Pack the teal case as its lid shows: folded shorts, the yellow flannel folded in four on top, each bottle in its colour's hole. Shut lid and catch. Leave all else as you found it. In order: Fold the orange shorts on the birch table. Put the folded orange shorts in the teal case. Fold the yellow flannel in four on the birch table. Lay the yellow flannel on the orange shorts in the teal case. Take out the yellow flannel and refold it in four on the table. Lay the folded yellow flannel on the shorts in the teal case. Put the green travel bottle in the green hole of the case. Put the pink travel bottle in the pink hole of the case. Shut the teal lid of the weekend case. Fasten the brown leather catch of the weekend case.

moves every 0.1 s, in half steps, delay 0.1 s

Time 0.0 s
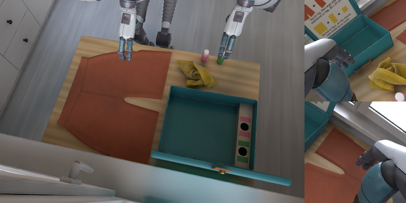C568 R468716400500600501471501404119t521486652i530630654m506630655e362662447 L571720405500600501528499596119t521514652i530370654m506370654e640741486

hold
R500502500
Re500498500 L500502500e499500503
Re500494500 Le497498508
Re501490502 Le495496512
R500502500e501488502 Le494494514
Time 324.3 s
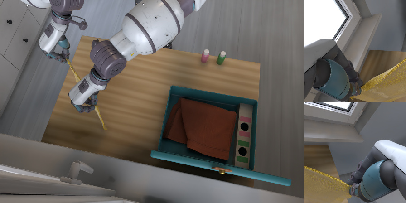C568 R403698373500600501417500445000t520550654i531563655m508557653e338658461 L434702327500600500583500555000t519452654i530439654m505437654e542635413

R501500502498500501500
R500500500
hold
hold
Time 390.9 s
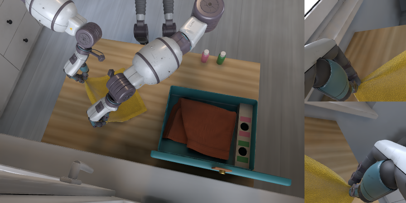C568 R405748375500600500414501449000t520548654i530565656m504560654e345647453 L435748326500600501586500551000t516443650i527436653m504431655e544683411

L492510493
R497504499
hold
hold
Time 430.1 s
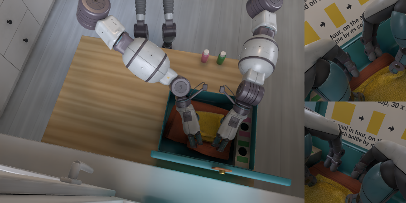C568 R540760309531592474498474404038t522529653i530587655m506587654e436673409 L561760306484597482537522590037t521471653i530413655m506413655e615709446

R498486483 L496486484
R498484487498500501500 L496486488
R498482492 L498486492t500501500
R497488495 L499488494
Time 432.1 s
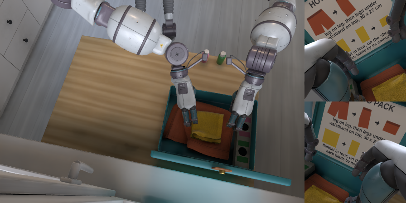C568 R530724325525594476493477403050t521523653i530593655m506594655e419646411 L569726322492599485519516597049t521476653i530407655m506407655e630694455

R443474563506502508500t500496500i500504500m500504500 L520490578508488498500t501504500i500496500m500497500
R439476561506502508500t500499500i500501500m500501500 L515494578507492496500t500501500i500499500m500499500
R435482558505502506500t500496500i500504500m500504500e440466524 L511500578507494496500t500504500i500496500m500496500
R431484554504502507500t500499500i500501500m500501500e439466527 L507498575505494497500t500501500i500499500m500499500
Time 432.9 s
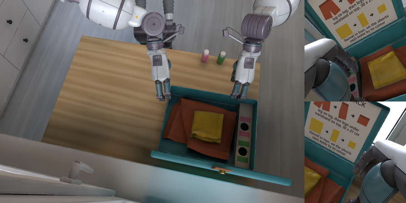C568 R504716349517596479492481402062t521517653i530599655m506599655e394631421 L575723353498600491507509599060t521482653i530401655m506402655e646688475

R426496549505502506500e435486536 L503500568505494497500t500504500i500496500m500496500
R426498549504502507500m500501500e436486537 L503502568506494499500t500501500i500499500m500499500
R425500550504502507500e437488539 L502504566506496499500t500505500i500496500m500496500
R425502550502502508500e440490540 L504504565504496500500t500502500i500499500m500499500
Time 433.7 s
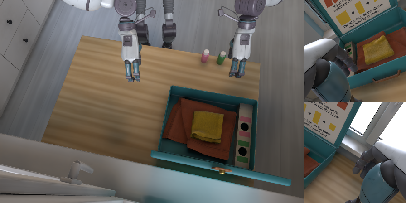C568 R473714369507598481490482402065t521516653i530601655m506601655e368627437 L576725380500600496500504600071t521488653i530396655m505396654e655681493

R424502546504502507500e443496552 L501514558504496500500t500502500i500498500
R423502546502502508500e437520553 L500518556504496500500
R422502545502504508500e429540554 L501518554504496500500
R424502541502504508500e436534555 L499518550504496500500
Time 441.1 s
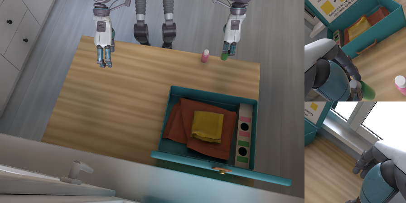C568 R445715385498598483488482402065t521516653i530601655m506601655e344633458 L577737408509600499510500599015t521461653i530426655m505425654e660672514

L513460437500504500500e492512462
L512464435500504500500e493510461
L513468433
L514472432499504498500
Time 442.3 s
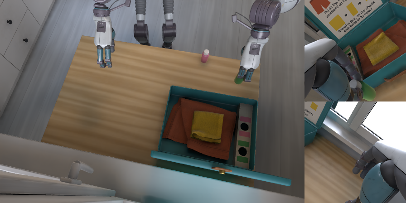C568 R445715384497598483488483402065t521516653i530601655m506601655e344633458 L585722366509600498521500598015t521461653i530426655m506425655e653682488

L512492427499506498500
L512492427497506499500
L508498428497506499500
L507496427497506499500
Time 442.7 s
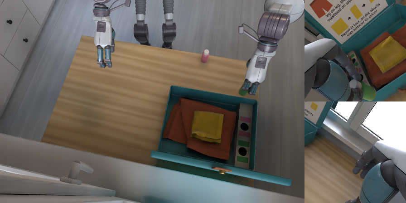C568 R445715385497598483488483402065t521516653i530601655m506601655e344633458 L588721352508600498525500597015t521461653i530426655m506425655e648684477

L505496426499506498500
L505498426500504500500
L503500427500504500500e463502445
L500500426497504499500e463498445
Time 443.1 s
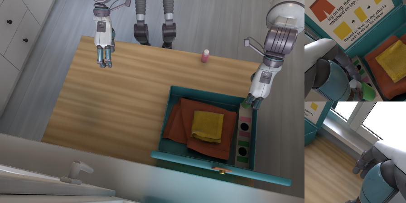C568 R445715385497598483488482402065t521516653i530601655m506601655e344633458 L589721338508600498528499596015t521461653i530426655m506425655e640687465

L498504427497504499500
L497506428497504499500
L497506428499504498500t502489497i499509497m500504498
L496508426499504498500
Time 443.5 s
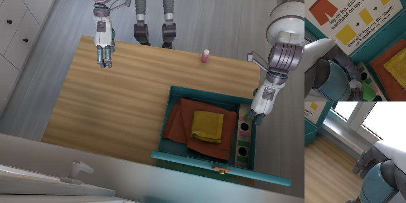C568 R445715385497598483488483402065t521516653i530601655m506601655e344633458 L589722323508600498531500595015t521461653i530426655m506425655e632687454

L494514427499504498500
L497516428497506499500
L497520429
L500528435497504499500e443492451
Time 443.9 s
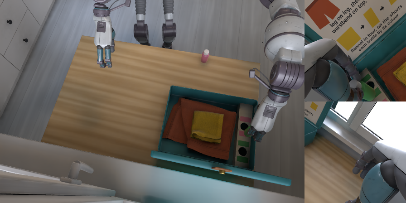C568 R445715384497598483488483402065t521516653i530601655m506601655e344633458 L588724306508600498535500593015t522462653i530426655m506426654e620687442

L501542445
L505552457
L503554471
L503540483
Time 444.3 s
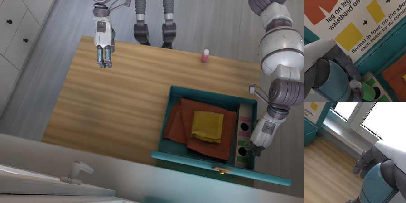C568 R445715385497598483488482402065t521516653i530601655m506601655e344633458 L588732297508600497537500593015t522462653i530426655m506426654e609687433

L503522492
hold
hold
hold
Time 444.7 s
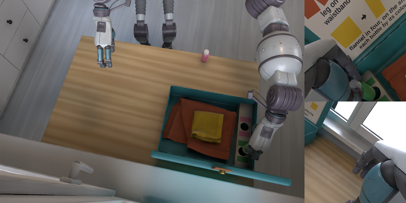C568 R445715385498598483488483402065t521516653i530601655m506601655e344633458 L588737294508600497537500593015t522462653i530426655m506426654e606689431

L497504499
L496508497
L494514496
L494518496
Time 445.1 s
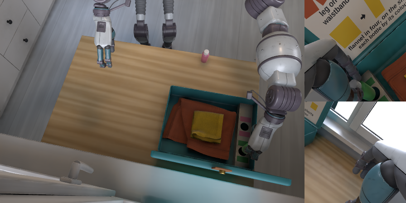C568 R445715385498598483488483402065t521516653i530601655m506601655e344633458 L588739294508600497537500593015t522462653i530426655m506426654e605689431

L494516496
L495512496
hold
hold
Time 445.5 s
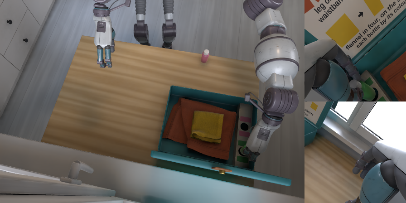C568 R445715385498598483488483402065t521516653i530601655m506601655e344633458 L587742293508600497537500593015t522462653i530426655m506426654e604691431

hold
L500500500
L500504500
L500508500
L500510500
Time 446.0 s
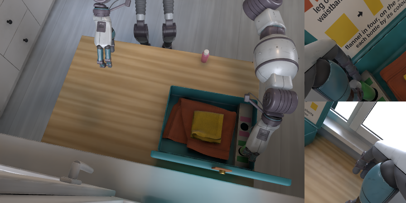C568 R445715385498598483488483402065t521516653i530601655m506601655e344633458 L587742293508600496537500593015t522462653i530426655m506426654e604691431

L500510500
L500512500
L500512500
L500512500
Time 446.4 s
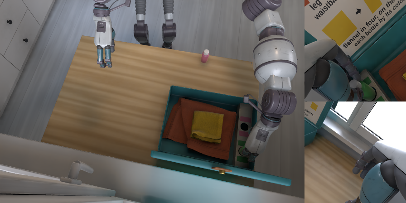C568 R445715385498598483488483402065t521516653i530601655m506601655e344633458 L587745293508600497537500593015t522462653i530426655m506426654e603692431

L500512500
L500512500
L500510500
L500510500
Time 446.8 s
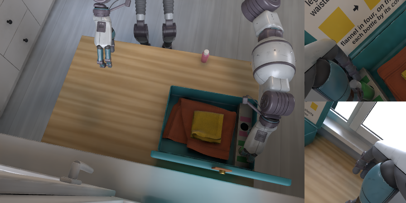C568 R445715385498598483488483402065t521516653i530601655m506601655e344633458 L587747293508600497537500593015t522462653i530426655m506426654e603693431

L500512500
L500512500
L500512500
L501512502
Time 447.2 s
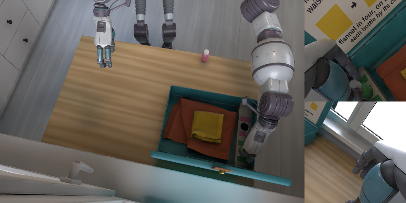C568 R445715385498598483488483402065t521516653i530601655m506601655e344633458 L587749293508600496537500593015t522462653i530426655m506426654e602694431

L501512502
L500512500
L500512500
L500512500
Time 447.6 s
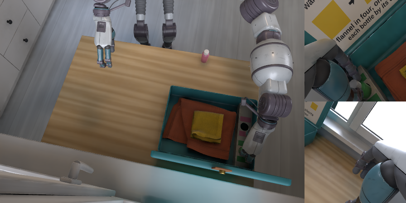C568 R445715385498598483488483402065t521516653i530601655m506601655e344633458 L587752293508600497537500593015t522462653i530426655m506426654e602695431

L502512499
L500510500
L500506500
hold
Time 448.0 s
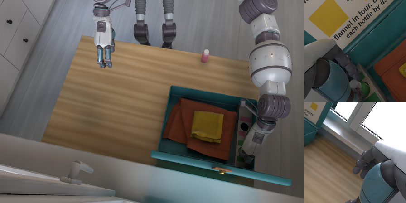C568 R445715385498598483488483402065t521516653i530601655m506601655e344633458 L587754293508600496537500593015t522462653i530426655m506426654e601696431

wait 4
Lt501490498m500502499
Lt501492498i500508497
Lt500496499i500504499m500501500
Lt500499500i500499500m501500500
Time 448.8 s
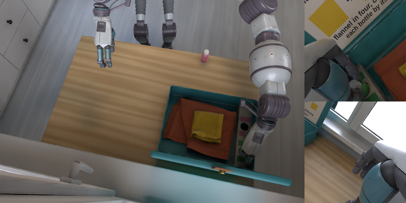C568 R445715385498598483488483402065t521516653i530601655m506601655e344633458 L587754293508600496537500593016t521462653i530426655m506426654e601696431

Lt501500500m500499500
Lt501500500i500499500
Lt500501500i500499500m500499500
Lt500501500i500498500m500498500
Lt500502500
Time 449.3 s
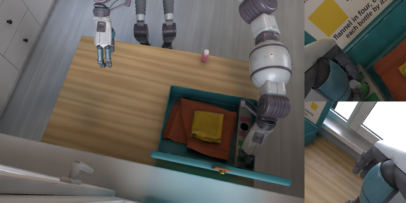C568 R445715385498598483488483402065t521516653i530601655m506601655e344633458 L587754293508600496537500593019t522464653i530424655m506424654e601696431

Lt500500499i499500500m500500499
Lt500503500i500498500m500498500
Lt500504500i500493500m500494500
L500498500t500503500
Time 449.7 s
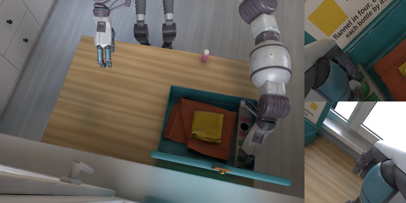C568 R445715385498598483488483402065t521516653i530601655m506601655e344633458 L587754293508600496537500593021t522464653i530423655m506423654e601696431

Lt500501500i500495500
Li500499500
hold
Lt500503500i500497500m500496500
L500498500t500501500i500499500m500499500
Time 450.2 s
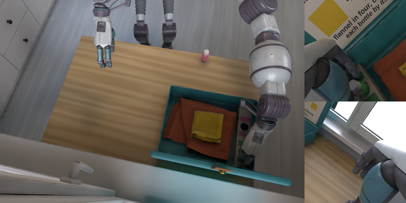C568 R445715385498598483488483402065t521516653i530601655m506601655e344633458 L587754293508600496537500593030t521467653i530417655m506417654e601696431

L500486500t500503500i500497500m500497500
L498468501t500501500m500499500
L499454503t500504500i500497500m500496500e515474499
L499448503t500506500i500495500m500495500e515472499
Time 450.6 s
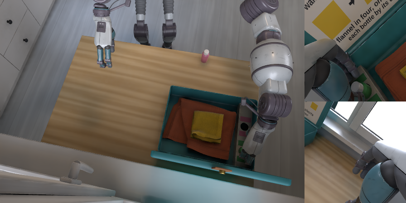C568 R445715384498598483488483402065t521516653i530601655m506601655e344633458 L587750293508600496537500593036t521470653i530414655m506414654e602695431

L499452503t500505500
L496464502
L498478501
hold
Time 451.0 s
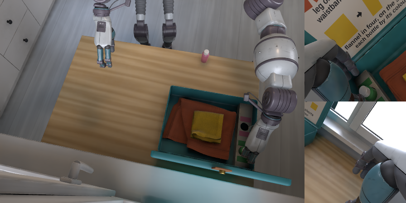C568 R445715385498598483488483402065t521516653i530601655m506601655e344633458 L586741294508600496537500593045t521475653i530409655m506409654e605691431

hold
hold
L501498502
L497490513t500501500i500499500m500499500
L496478527500498500500
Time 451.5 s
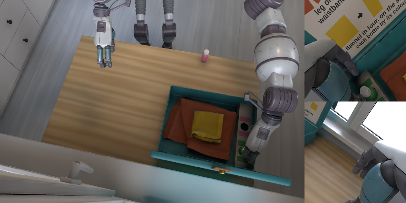C568 R445715385498598483488483402065t521516653i530601655m506601655e344633458 L586741294508600496537500593045t521475653i530409655m506409654e605690431

L494464546500496500500t500503500i500498500m500498500
L493454560t500501500i500499500m500499500
L491454570503496501500t500503500i500498500m500497500
L488460573503496501500t500501500m500499500
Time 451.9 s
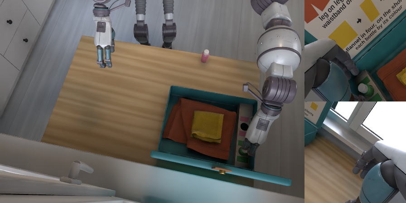C568 R445715384498598483488483402065t521516653i530601655m506601655e344633458 L585734302509600496535500594049t521477653i530407655m506407654e614690438

L485474575501494502500t500503500i500498500m500498500e559496553
L484486578t500501500e557496554
L481494582503496501500t500502500i500498500m500498500
L479496583503494501500
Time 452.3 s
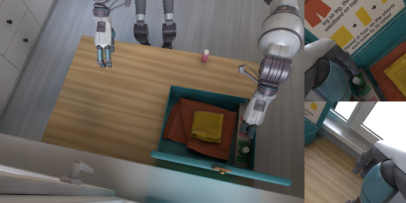C568 R445715384498598483488483402065t521516653i530601655m506601655e344633458 L583728317509600496531501595053t521479653i530405655m506405654e626690449

L478498583t501502500
L477500582501496502500m500499500
L476498580503496501500i500499500
L476498580504494503500t500501500m500499500e534490545
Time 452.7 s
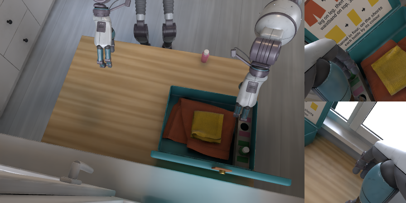C568 R445715385498598483488483402065t521516653i530601655m506601655e344633458 L578727334509600497528501596055t521480653i530404655m506404654e636690460

L476498580503494501500
L477500582
L474502581503496501500
L476500580501494502500
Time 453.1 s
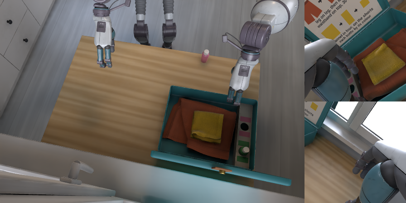C568 R445715385498598483488483402065t521516653i530601655m506601655e344633458 L573727350509600498524500597057t521481653i530403655m506403655e642689469

L476500580501494502500
L477500582503496501500
L477502582503496501500e522484538
L478506581503496501500
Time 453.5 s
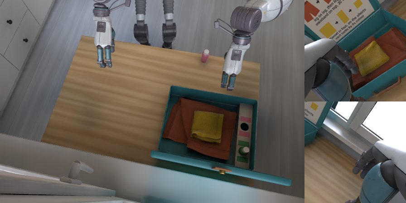C568 R445715385498598483488483402065t521516653i530601655m506601655e344633458 L569727367509600498521500598057t521481653i530403655m506403655e647688478

L478506579502496499500
L478510579502496499500
L478514579501496502500
L480518580501496502500
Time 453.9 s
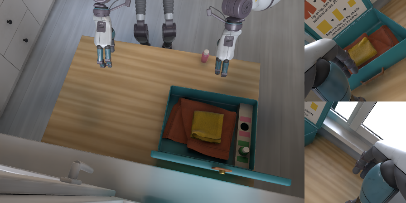C568 R445715385498598483488483402065t521516653i530601655m506601655e344633458 L564728383509600498518500598057t521481653i530403655m506403655e651686486

L480520580503496501500
L479522578502496499500
L480528575502494499500e511492526
L481536573
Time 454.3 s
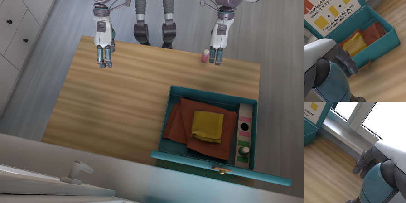C568 R445715385498598483488483402065t521516653i530601655m506601655e344633458 L560732400509600498515500599057t521481653i530403655m506403655e654684493

L484546565503496501500
L486558556t500499500i500501500m500501500
L493570539
L496574522t500498500i500503500m500502500
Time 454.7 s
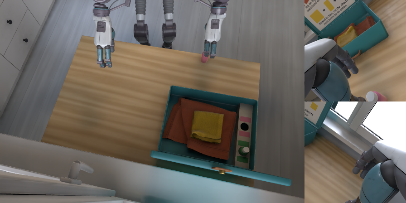C568 R445715385498598483488483402065t521516653i530601655m506601655e344633458 L556741413509600499512500599057t521481653i530404655m506403655e656685498

L498562510t500498500m500501500
L499544503t500494500i500504500m500502500
L500522500t499500500i500501500m500501500
L500508500t500496500i500503500m500502500
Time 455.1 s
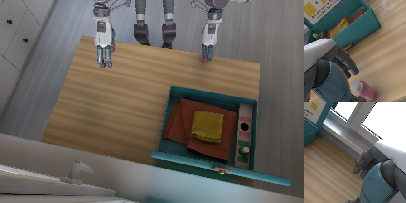C568 R445715384498598483488483402065t521516653i530601655m506601655e344633458 L556753416509600500512499599052t522478653i530407655m506405654e655688500

Lt500501500i500499500m500501500
hold
Lt500499500i500502500m500502500
Lt500499500m500501500
Lt500495500i500505499m500501500
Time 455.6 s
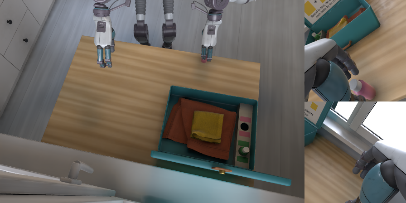C568 R445715385498598483488483402065t521516653i530601655m506601655e344633458 L556754416509600500512499599048t521477653i530408655m506407654e655689500

Lt500498500i500501500m500502500
Lt500497500i500503500
Lt499500500i500501500m500501500
Lt500497500i500502500m500504500
Li500502500m500501500
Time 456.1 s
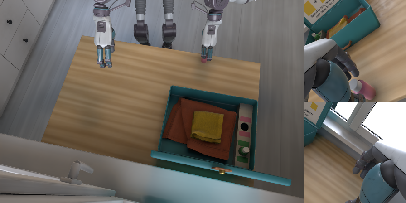C568 R445715385498598483488483402065t521516653i530601655m506601655e344633458 L556754416509600500512499599042t521474653i530412655m506409654e655689500

Lt501493499i500505499m500502499
Lt500499500i500501500m500502500
Lt500498500i500502500m500502500
Lt499502501i500500501m500500501
Lt500499500i500501500m500503500
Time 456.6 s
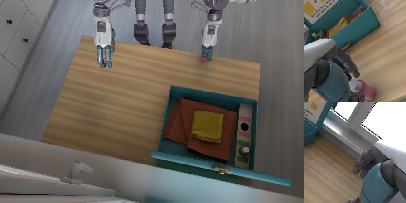C568 R445715385498598483488483402065t521516653i530601655m506601655e344633458 L556754416509600500512499599035t522470653i530416655m506413654e655689500

Lt500498500i500502500m500501500
Lt500493499i500505499m500503500
Lt500497500i500502500m500502500
Lt499500500m500501500
Lt500497500i500502500m500502500
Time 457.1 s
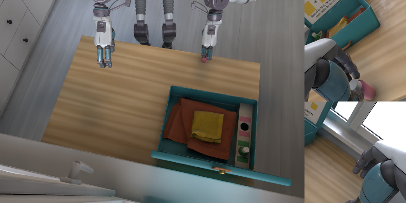C568 R445715385498598483488483402065t521516653i530601655m506601655e344633458 L556754416509600500512499599029t521466653i530419655m506416654e655689500

Lt500501500i500501500
Lt500497500i500504500m500505500
Lt500497500i500504500m500505500
Li500505500m500505500
Lt500496500i500505500m500505500
Lt500501500i500499500m500505500
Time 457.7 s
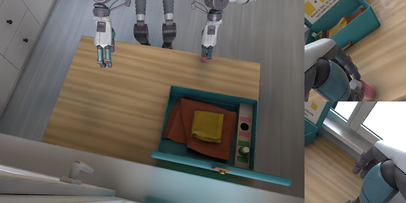C568 R445715385498598483488483402065t521516653i530601655m506601655e344633458 L556754416509600500512499599021t522463653i530423655m506421654e655689500

Li500499500m500505500
Lm500505500
Lt500496499i500504499m500500499
Lt500491498i500506498m500500499
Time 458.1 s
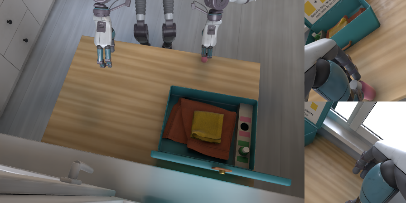C568 R445715385498598483488483402065t521516653i530601655m506601655e344633458 L556754416509600500512499599020t521464653i530423655m506426655e655689500

Lt500492499i500505499m500499499
Lm500501499
Lt501494499i500504499m500502499
Lt501493498i500505498m500503499
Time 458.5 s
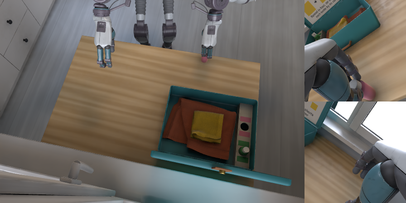C568 R445715385498598483488483402065t521516653i530601655m506601655e344633458 L556754416509600500512499599017t521462653i530425655m506425654e655689500

hold
Lt501492498i499506499m500503499
hold
L500498500
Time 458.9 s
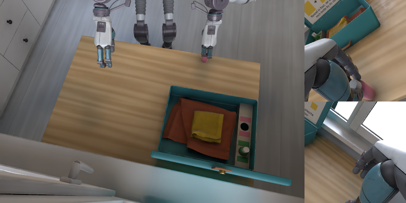C568 R445715385498598483488483402065t521516653i530601655m506601655e344633458 L556754416509600500512499599016t521462653i530425655m505425654e655689500

L500486500
L499468498
L500448496
L503432492e507472496
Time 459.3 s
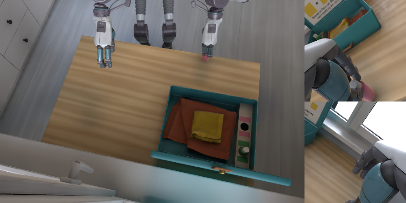C568 R445715385498598483488483402065t521516653i530601655m506601655e344633458 L556750416508600500512499599016t521462653i530425655m505425654e655688500

L509430482500502500500t501491498i500506498e504468494
L513434469500504500500t501490497i500507497m501503499
L520444456500506500500t501489497i500508497m501504499
L525450449500506500500
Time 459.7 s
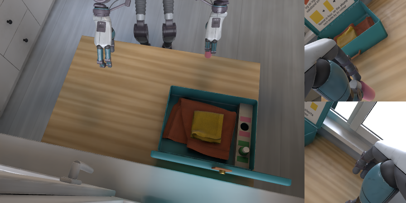C568 R445715385498598483488482402065t521516653i530601655m506601655e344633458 L558737412509600499514500599016t521462653i530425654m506425654e656683499

L527456443
L528462441500504500500
L529468438500504500500
L531474437498504501500
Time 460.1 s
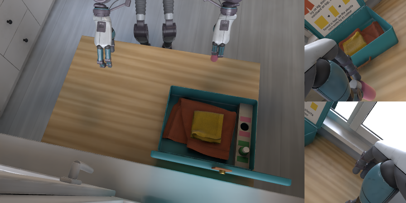C568 R445715385498598483488482402065t521516653i530601655m506601655e344633458 L563728400509600499517499599015t521461653i530426654m506426654e656681497

L530478435497504499500
L530482435497506499500
L529484434500506500500
L530486431500506500500e490500471
